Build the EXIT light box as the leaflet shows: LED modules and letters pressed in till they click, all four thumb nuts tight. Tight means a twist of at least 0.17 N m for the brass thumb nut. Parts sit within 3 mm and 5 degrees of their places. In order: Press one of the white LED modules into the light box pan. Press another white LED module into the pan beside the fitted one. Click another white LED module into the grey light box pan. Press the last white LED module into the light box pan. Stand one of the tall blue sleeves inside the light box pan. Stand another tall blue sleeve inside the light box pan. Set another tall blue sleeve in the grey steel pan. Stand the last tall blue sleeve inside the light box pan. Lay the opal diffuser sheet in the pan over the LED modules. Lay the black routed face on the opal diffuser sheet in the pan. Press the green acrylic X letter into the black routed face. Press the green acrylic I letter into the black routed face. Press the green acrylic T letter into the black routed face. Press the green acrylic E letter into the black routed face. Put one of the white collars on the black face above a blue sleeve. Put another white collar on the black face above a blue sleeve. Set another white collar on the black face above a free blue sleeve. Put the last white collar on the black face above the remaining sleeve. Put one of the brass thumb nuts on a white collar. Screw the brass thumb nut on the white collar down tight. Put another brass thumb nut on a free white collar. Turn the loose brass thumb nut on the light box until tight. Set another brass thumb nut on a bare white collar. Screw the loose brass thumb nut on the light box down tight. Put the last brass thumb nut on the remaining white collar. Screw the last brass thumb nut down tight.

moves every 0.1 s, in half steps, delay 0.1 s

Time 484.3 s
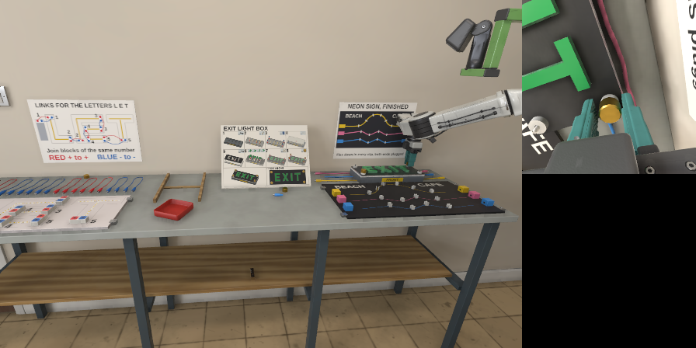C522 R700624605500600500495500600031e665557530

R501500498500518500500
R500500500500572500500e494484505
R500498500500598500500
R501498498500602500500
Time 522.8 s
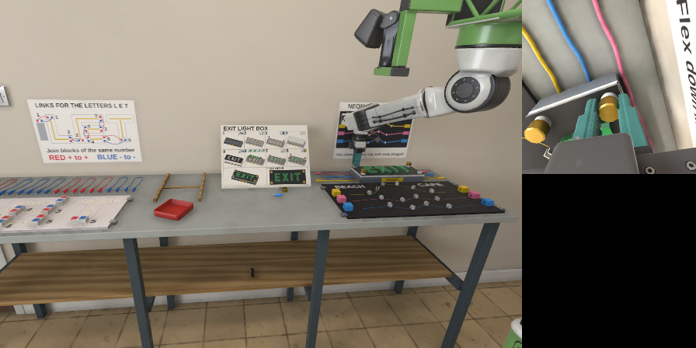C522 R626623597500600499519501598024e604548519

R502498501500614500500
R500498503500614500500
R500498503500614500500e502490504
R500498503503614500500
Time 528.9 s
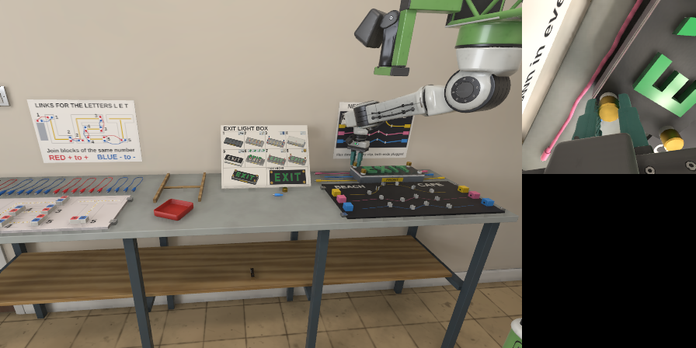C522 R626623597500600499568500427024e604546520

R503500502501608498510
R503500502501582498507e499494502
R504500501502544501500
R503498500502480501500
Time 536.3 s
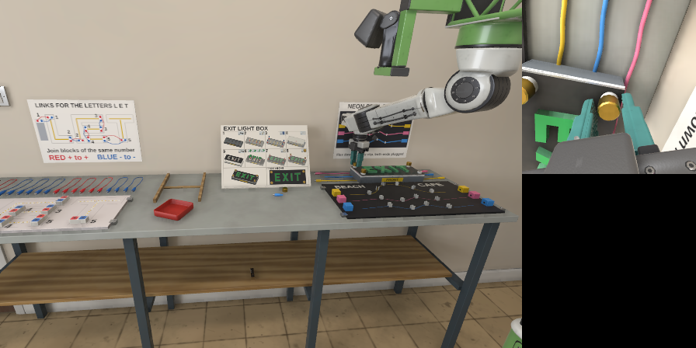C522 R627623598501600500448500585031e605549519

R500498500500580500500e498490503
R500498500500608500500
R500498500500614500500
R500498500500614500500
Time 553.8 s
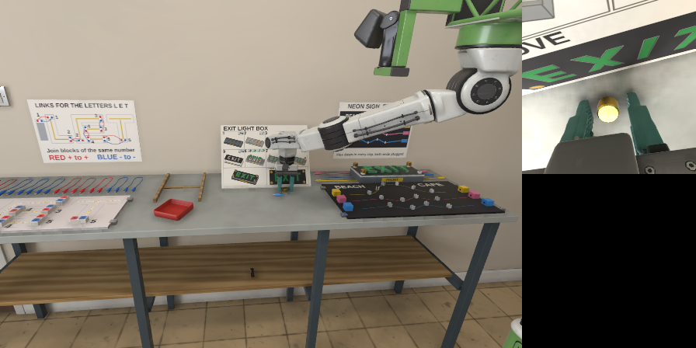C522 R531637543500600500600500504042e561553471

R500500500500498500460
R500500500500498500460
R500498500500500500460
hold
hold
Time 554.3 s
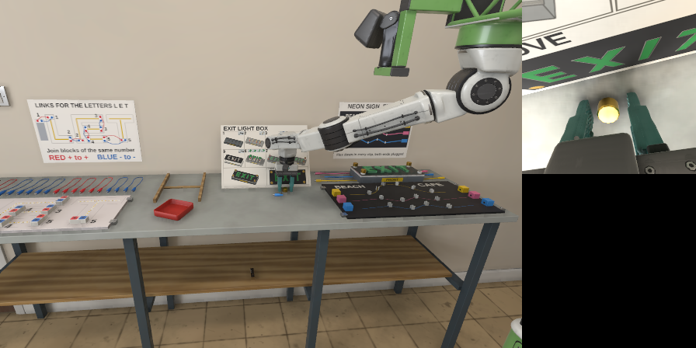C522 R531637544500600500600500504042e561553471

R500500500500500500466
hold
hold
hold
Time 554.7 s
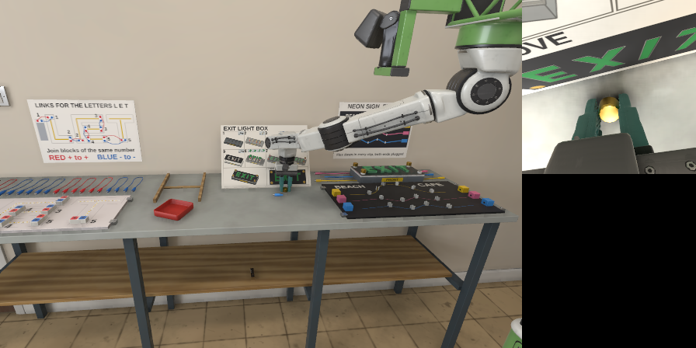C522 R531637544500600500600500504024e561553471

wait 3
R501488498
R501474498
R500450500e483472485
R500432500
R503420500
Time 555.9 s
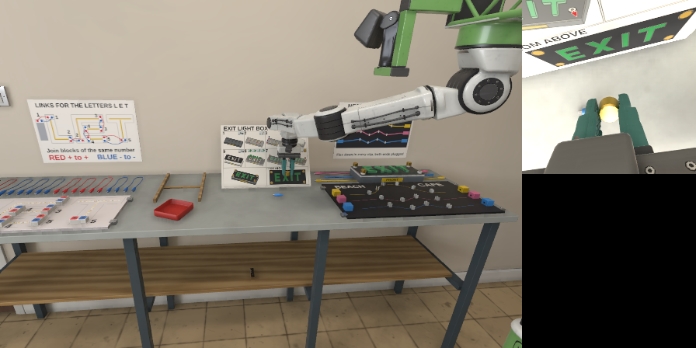C522 R534616544499600500600501507024e556544466

R596490520498470499500e504502508
R607496523500466500500e508510513
R610498523501466498500e510514520
R608500522501466498500
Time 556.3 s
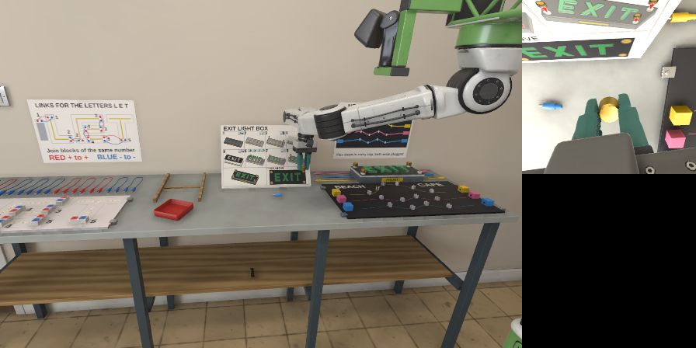C522 R553612548499600500596501528024e556544467

R610500523498464499500
R610500523498464499500
R610500523500466500500e524516542
R610498523500466500500e525512543
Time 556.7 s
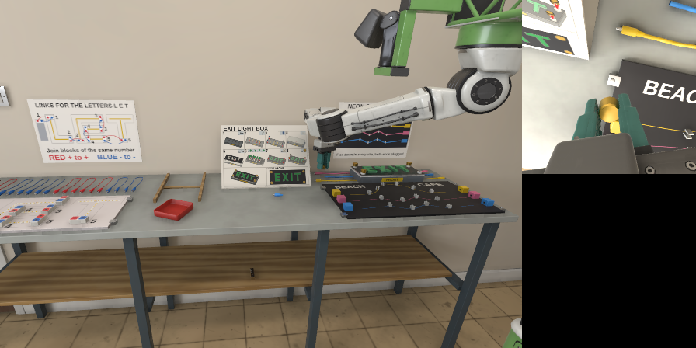C522 R573612553500600499587501549024e560548473

R610498523500464500500e529514548
R608500524501464498500e535518550
R610498523501464498500e540518551
R608498522500466500500e544516555
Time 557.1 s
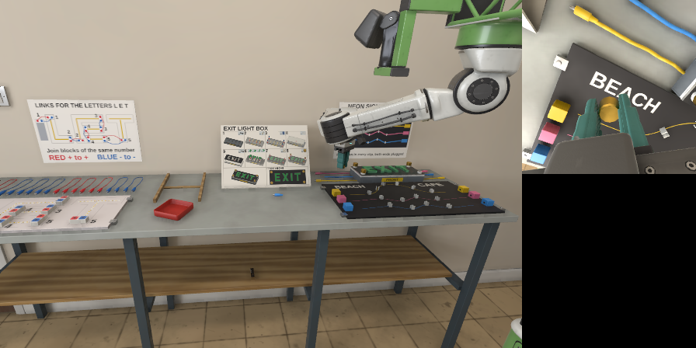C522 R597612558500600500571501570024e566551483

R610500523500466500500e548516557
R608500524500464500500e552514558
R608500522500464500500e558514557
R610498523501466498500e563512556
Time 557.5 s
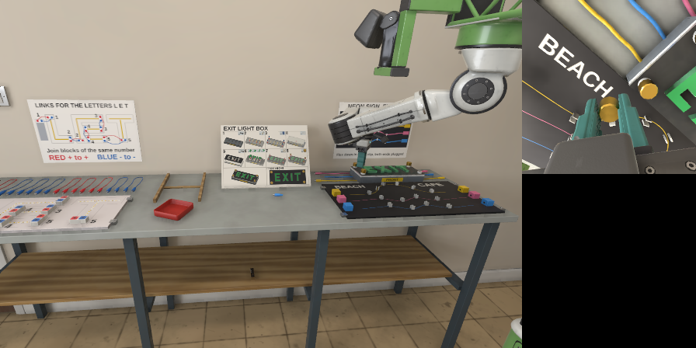C522 R620612563500600499551500586024e576554496

R610498523501466498500e567510554
R607498523502464501500e572508554
R608500522502464501500e576506552
R610500523501466498500e581504549
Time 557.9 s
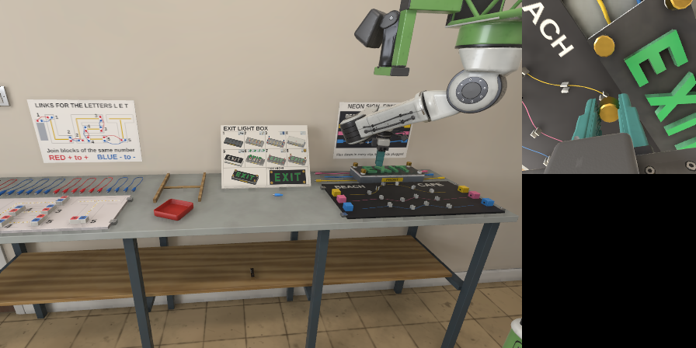C522 R646612569500600499524501597024e591556508

R610498523501466498500e585498547
R610498523500466500500e587496543
R610498523502466501500e592494540
R610498523503464500500e593490535
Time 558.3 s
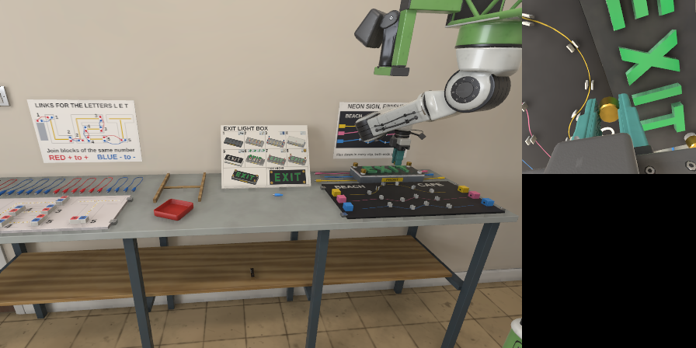C522 R670612574500600499498501600024e609556518

R607498523501464498500e596486530
R600498523501468498500e591484524
R590500519501472498500
R567498514503480500500
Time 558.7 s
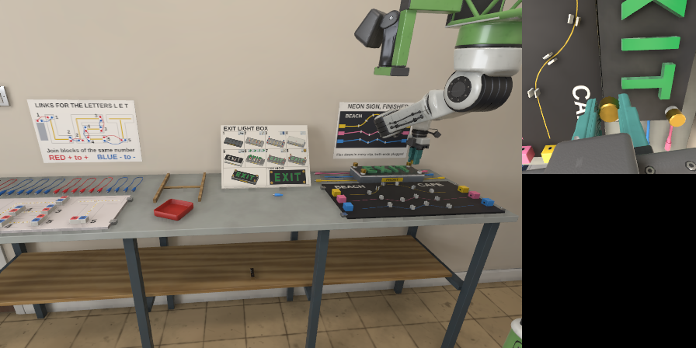C522 R692612579500600499473501596024e630553525

R540498509502488501500
R516498505500494500500
R506498502
hold
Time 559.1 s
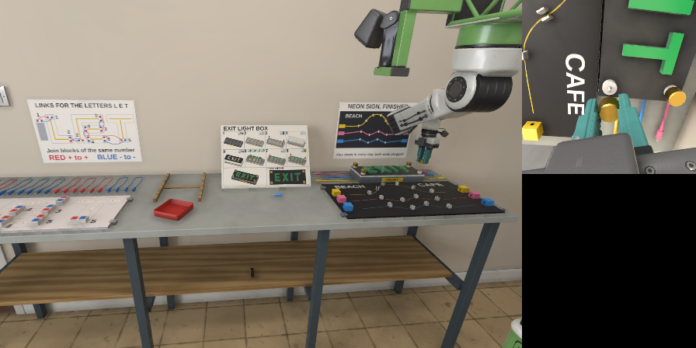C522 R702612581500600500462500593024e640551526

hold
R498506499
R497514500
R497526500
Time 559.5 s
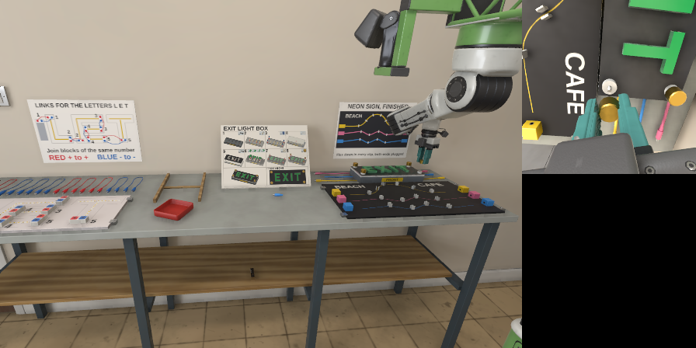C522 R702613581500600500462500593024e640552526

R498532499
R498532499502498501500
R497526500
R498520499
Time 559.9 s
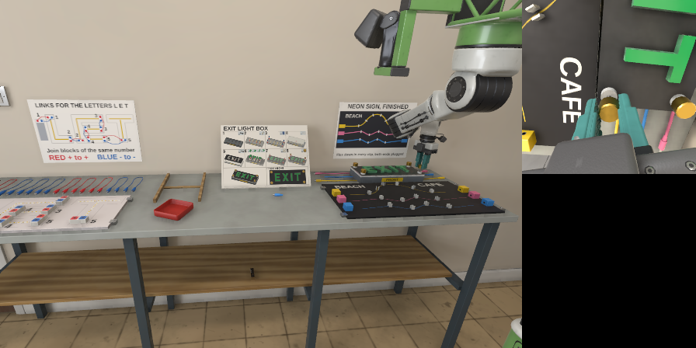C522 R702620581500600500462500592024e641554525

R500514500
R500508500
R500504500
hold
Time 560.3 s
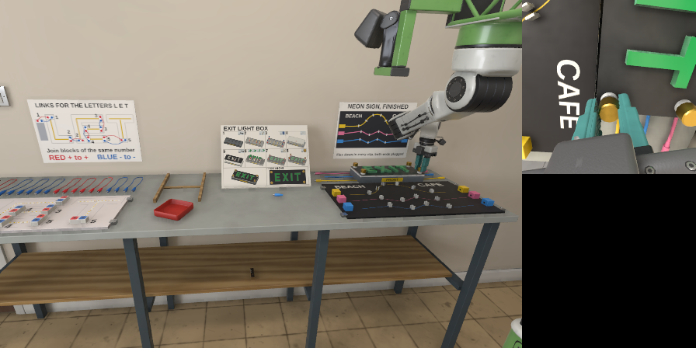C522 R702622581500600500462500592024e642556524

hold
R498502499500546500506e496492505
R498502499500594500500
R498502499500612500500
R498502499500614500500
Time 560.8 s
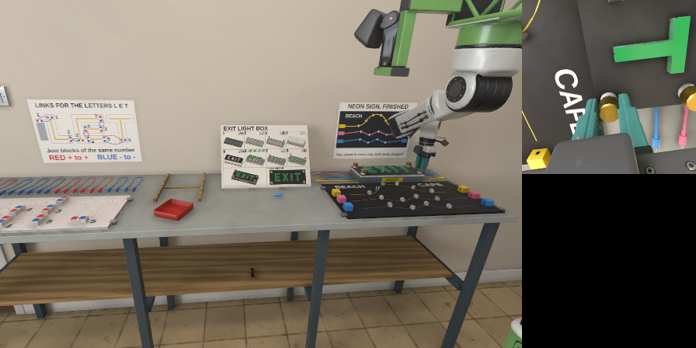C522 R702622581500600500494500600024e641554525

R498502499500614500500e498488506
R498502499500614500500
R498502499500614500500
R498502499500614500500
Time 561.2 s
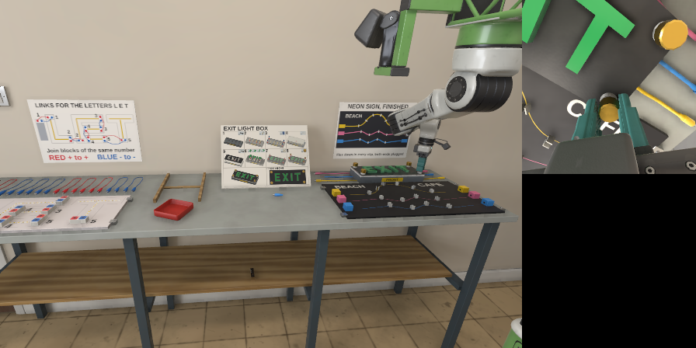C522 R702622581501600500570499571024e641552526

R498502499502612501500e499492504
R498502499502612501500
R497502498500614503500
R497502498499614502500e502492504
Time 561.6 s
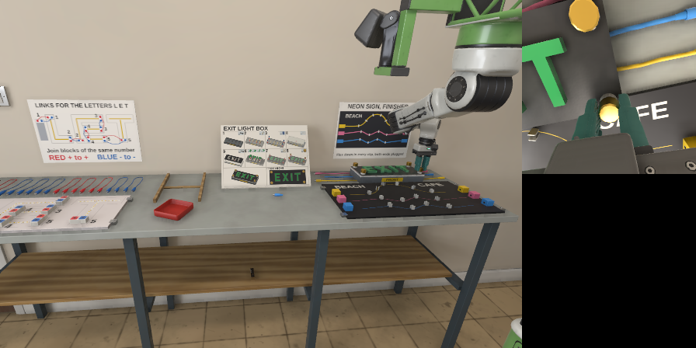C522 R702623581501600500600499496024e641551527

R497502498499614502500
R497502498500614503500
R497502498500614503500e500492503
R497502498500614503500
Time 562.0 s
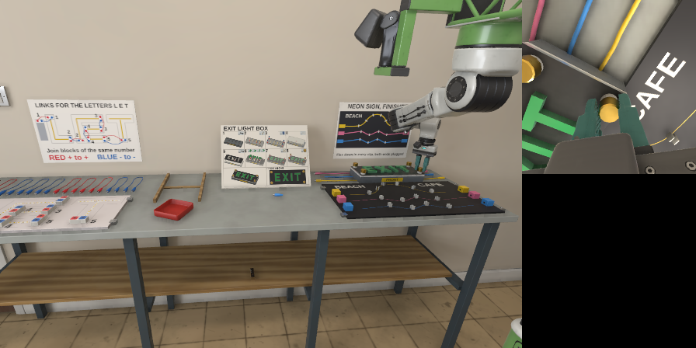C522 R702623581501600500571499430024e641549527

R497502498500614500500e499490504
R496502499500614500500
R496502499502612501500
R496502499500612503500
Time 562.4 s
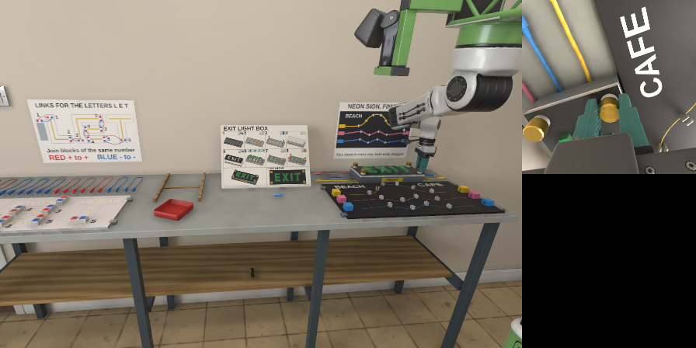C522 R702623581501600500485500401024e641547528

R496502499500614503500e500492503
R496502499502614501500
R496502499500614500500
R497502500500614500500e500492503
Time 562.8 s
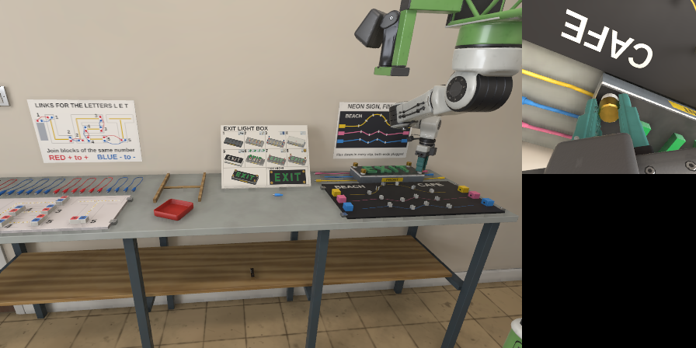C522 R702623581500600500417500445024e641546528

R497502500502614501500
R497502500502608501510
R497502500500578500507
R497502500499536502500
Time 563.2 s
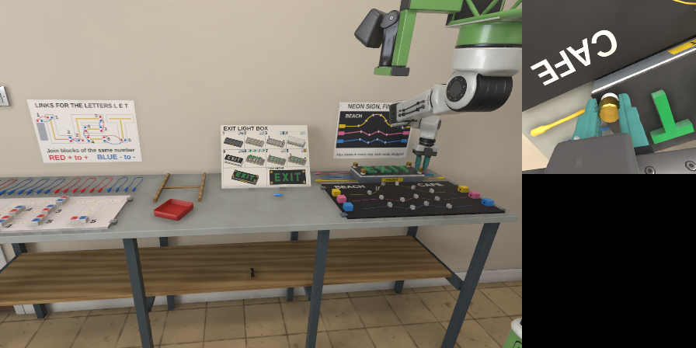C522 R702623581500600500403500524024e641545529

R497502500499472502500
R501500498500418500500e500500500
R501500498502392501500
R500498500502386501500
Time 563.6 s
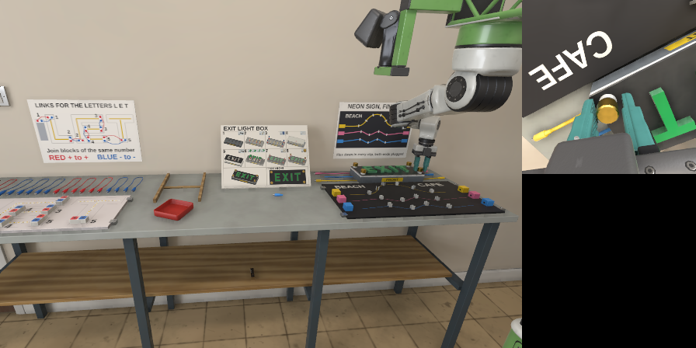C522 R702623581500600500401500511031e641546528

R501498498500386500500
R500498500500386500500e498502499
R500500500500388500500
R500500500500388500500
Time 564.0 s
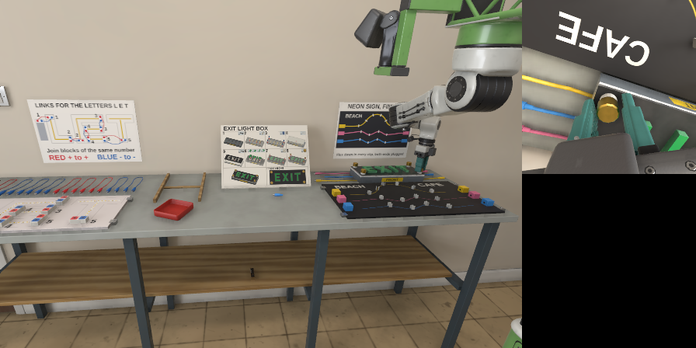C522 R702623581500600500426500433031e641547528

R501500498500386500500e500504497
R501498498500386500500
R500498500500388500500
R500500500500388500500
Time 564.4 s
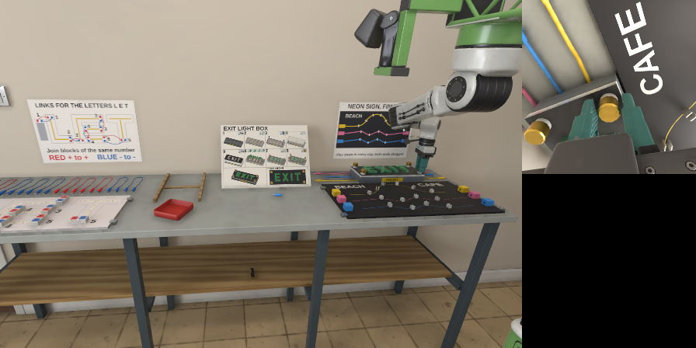C522 R702623581500600500500500400031e641548528

R500500500500386500500e501504498
R500500500500386500500
R500500500500388500500
R500500497500388500500e500506500
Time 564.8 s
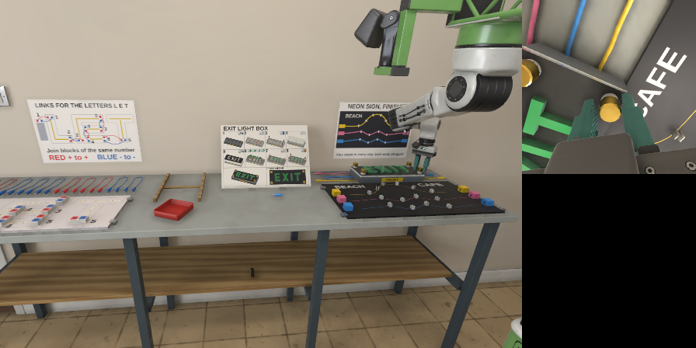C522 R702623581500600500574500433031e641549527

R500498500500386500500
R500498500500386500500
R501500498500388500500
R500500500500388500500e502506497
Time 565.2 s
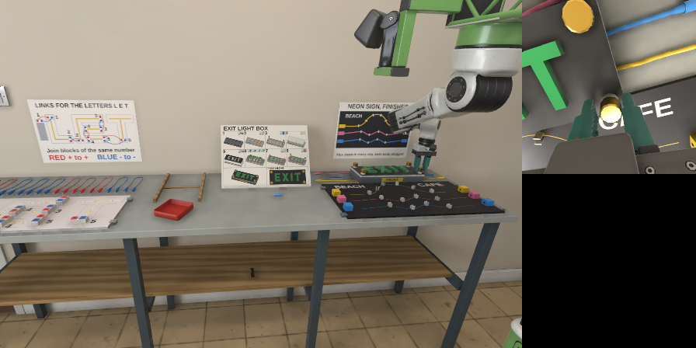C522 R702623581500600500599500510031e641551527

R500498500500386500500
R500498500500386500500
R500500500500388500500e501508496
R500500500500388500500
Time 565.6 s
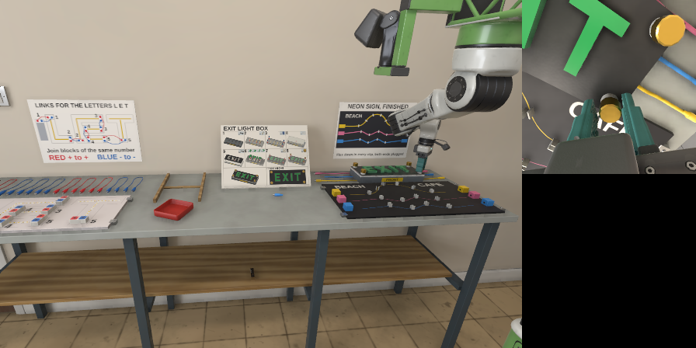C522 R702623581500600500559500581031e642553526

R500500500500386500500
R501500498500392500488e499510494
R498498499500418500500
R498498499500448500500
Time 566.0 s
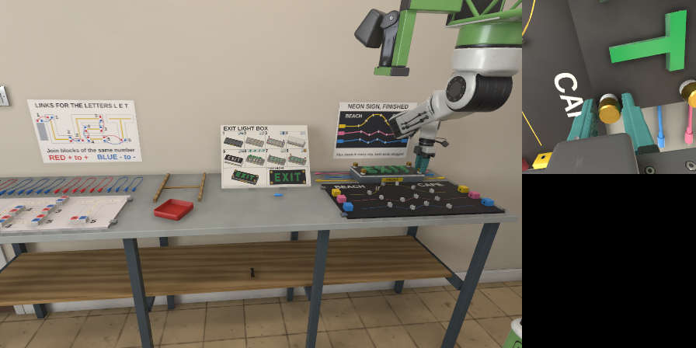C522 R702623581500600500481500598031e642555525

R500500500500474500500
hold
hold
hold
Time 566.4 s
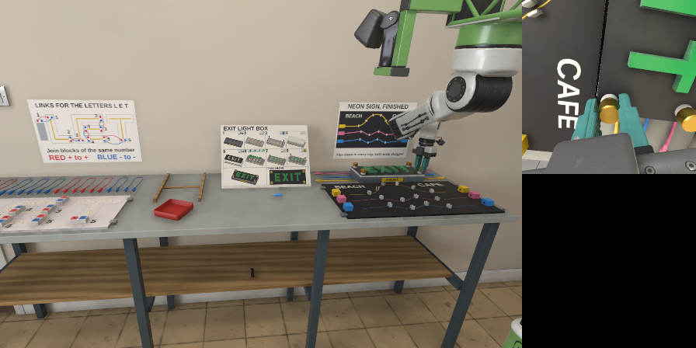C522 R702623581500600499458500591024e642556524

hold
R500498500502548501500
R500498500503594500500e495488506
R500498500500612500500
R500500500500612500500
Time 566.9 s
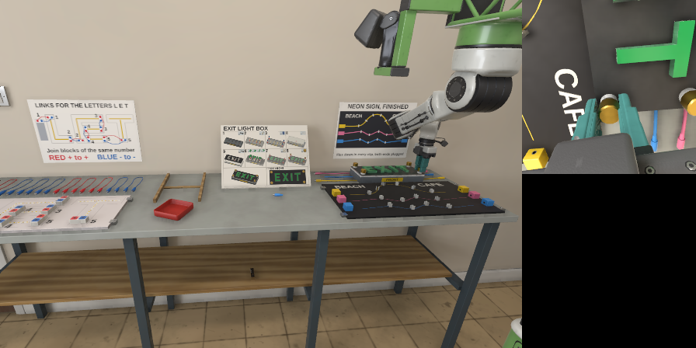C522 R702623581500600500490500600024e642555525

R500500500500612500500
R501500498500614500500e498488506
R500500497500614500500
R500500497500614500500
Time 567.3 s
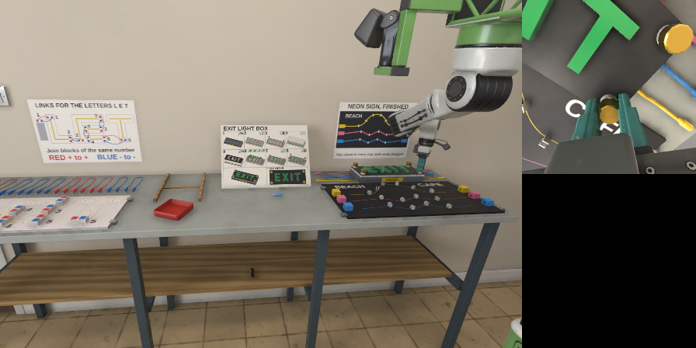C522 R702623581500600500567500574024e641552526

R500500497500612500500
R500500497499612502500e500490503
R498500496499614502500
R498500496500614500500
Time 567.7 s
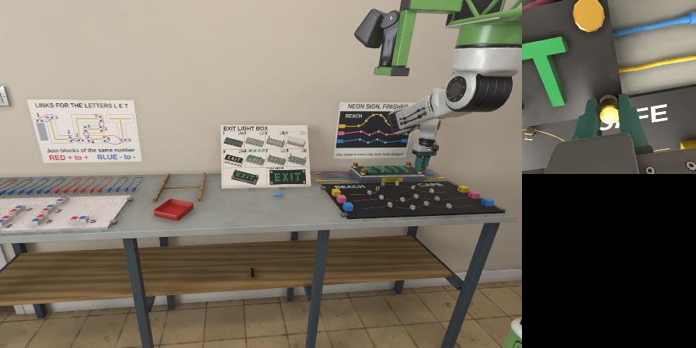C522 R702623581500600500600500500024e641551527

R498500496499614502500e498488503
R497500498499612502500
R495500496499612502500
R495500496500614503500
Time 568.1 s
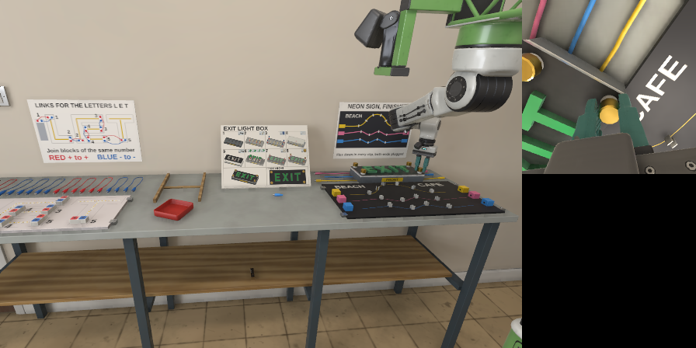C522 R702623581501600500567500426024e641549527

R495500496500614503500e498490503
R496500499500612500500
R496500499500612500500
R496500499500614503500
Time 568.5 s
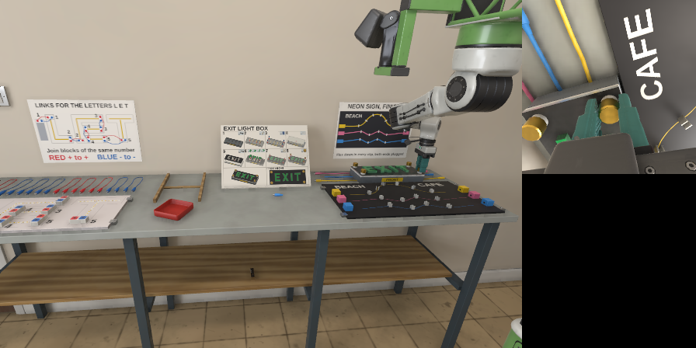C522 R703623581501600500489500401024e641548528

R496500499500614503500e500492503
R496500499500612500500
R494500501500612500500
R494500501500614500500e498490503
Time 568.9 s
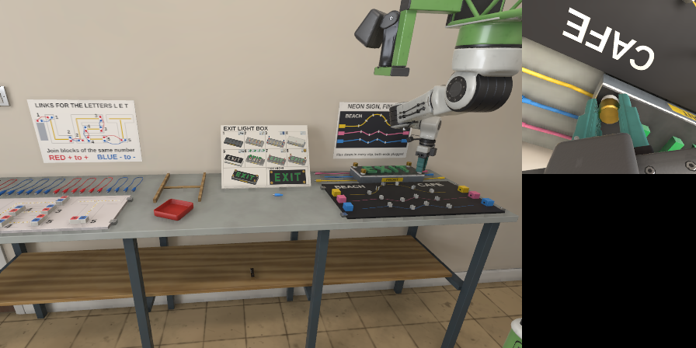C522 R702623581500600500419500441024e641547528

R496500502502614501500
R496500502502608501510
R497500500500582500507
R497500500500544500500
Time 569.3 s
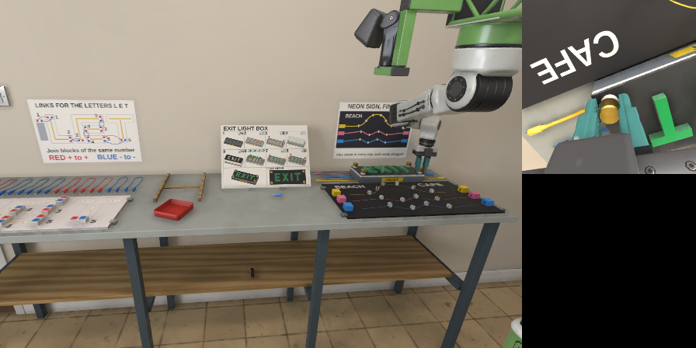C522 R702623581500600500402500520024e641545529

R497500500500478500500
R500500500500420500500e502498501
R500500500500392500500
R500498500502386501500
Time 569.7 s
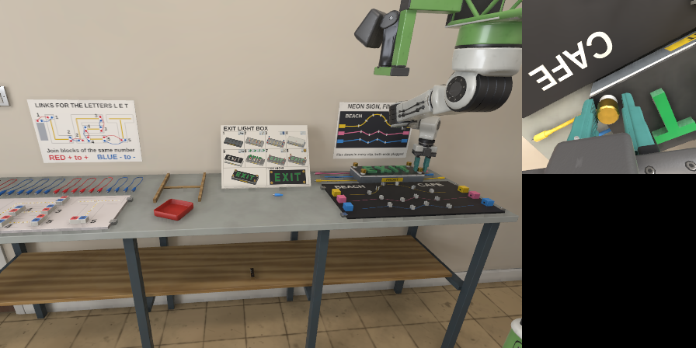C522 R702624581500600500401500511031e641546529

R500498500500386500500
R500500500500386500500e503504500
R500500500500386500500
R501498498500388500500
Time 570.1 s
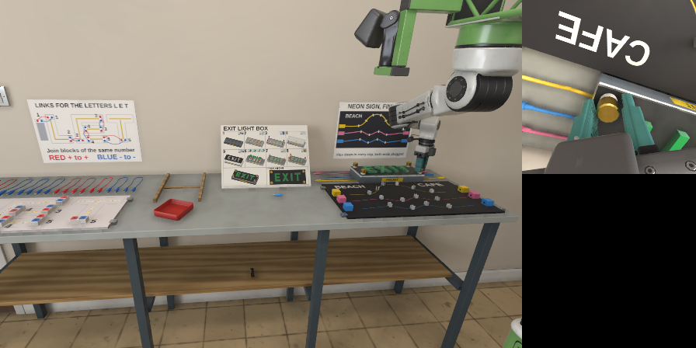C522 R702624581500600500426500433031e641547528

R501500498500388500500
R500500500500386500500e502500501
R500500500500386500500
R500498500500386500500
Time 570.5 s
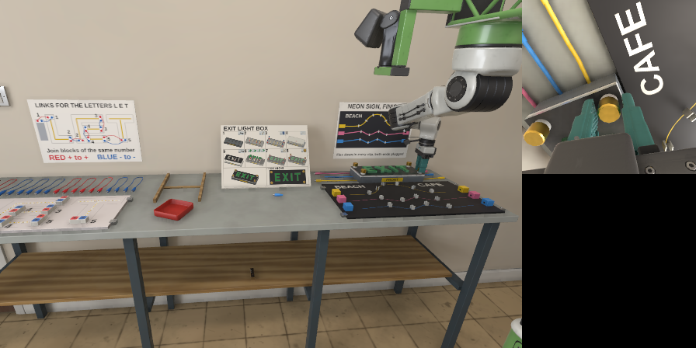C522 R702624581500600500500500400031e641548528

R500498500500388500500
R500500500500388500500
R500500500500386500500e501504498
R500498500500386500500
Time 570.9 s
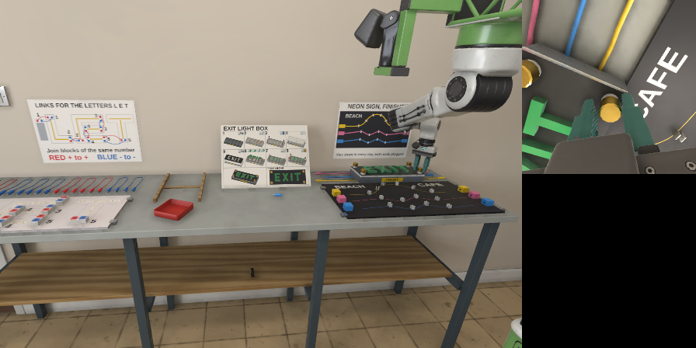C522 R702623581500600500574500433031e641550527

R500498500500388500500
R500500497498388499500
R501500498500386500500e500506497
R500500500500386500500
